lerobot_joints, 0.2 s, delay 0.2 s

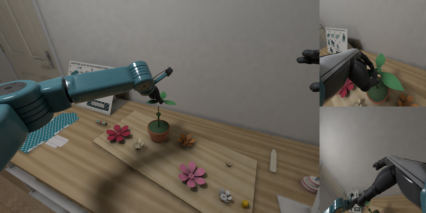R joints 39 43 7 126 75 -50 76, 503 -210 457, 26 97 -3, 94 -24 23, 96, tips 15 -12 123, 21 106 124, 4 106 125. L joints 101 29 -90 80 54 -68 110, 694 142 225, 29 -42 -86, -76 -65 6, 2, tips 18 -34 107, 19 -56 108, 6 -45 64. Torso joints 274. Base. Camera 168 20 549, 82 19 -54, 22 -97 0
{"right_j1.pos": 39.0, "right_j2.pos": 42.8, "right_j3.pos": 6.7, "right_j4.pos": 125.7, "right_j5.pos": 74.5, "right_j6.pos": -49.5, "right_j7.pos": 76.1, "right_grip.pos": 100, "right_thumb_x.pos": 15.0, "right_thumb_y.pos": -11.9, "right_thumb_z.pos": 123.1, "right_index_x.pos": 21.2, "right_index_y.pos": 105.6, "right_index_z.pos": 124.3, "right_middle_x.pos": 4.0, "right_middle_y.pos": 106.2, "right_middle_z.pos": 125.3, "left_j1.pos": 101.0, "left_j2.pos": 29.3, "left_j3.pos": -89.7, "left_j4.pos": 80.0, "left_j5.pos": 54.2, "left_j6.pos": -68.4, "left_j7.pos": 109.5, "left_grip.pos": 2, "left_thumb_x.pos": 17.8, "left_thumb_y.pos": -33.6, "left_thumb_z.pos": 106.6, "left_index_x.pos": 19.2, "left_index_y.pos": -55.9, "left_index_z.pos": 108.3, "left_middle_x.pos": 6.4, "left_middle_y.pos": -44.9, "left_middle_z.pos": 64.4, "t1.pos": 274.1, "forward.pos": 0.0, "left.pos": 0.0, "turn_left.pos": 0.0}

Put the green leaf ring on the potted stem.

{"right_j1.pos": 39.0, "right_j2.pos": 42.8, "right_j3.pos": 6.8, "right_j4.pos": 125.7, "right_j5.pos": 74.6, "right_j6.pos": -49.5, "right_j7.pos": 76.1, "right_grip.pos": 100, "right_thumb_x.pos": 15.0, "right_thumb_y.pos": -11.9, "right_thumb_z.pos": 123.1, "right_index_x.pos": 21.2, "right_index_y.pos": 105.6, "right_index_z.pos": 124.3, "right_middle_x.pos": 4.0, "right_middle_y.pos": 106.1, "right_middle_z.pos": 125.3, "left_j1.pos": 101.0, "left_j2.pos": 29.9, "left_j3.pos": -89.4, "left_j4.pos": 77.9, "left_j5.pos": 53.4, "left_j6.pos": -70.0, "left_j7.pos": 110.4, "left_grip.pos": 0, "left_thumb_x.pos": 17.7, "left_thumb_y.pos": -35.9, "left_thumb_z.pos": 105.1, "left_index_x.pos": 19.7, "left_index_y.pos": -51.7, "left_index_z.pos": 105.9, "left_middle_x.pos": 6.4, "left_middle_y.pos": -44.9, "left_middle_z.pos": 64.3, "t1.pos": 274.1, "forward.pos": 0.0, "left.pos": 0.1, "turn_left.pos": 0.0}
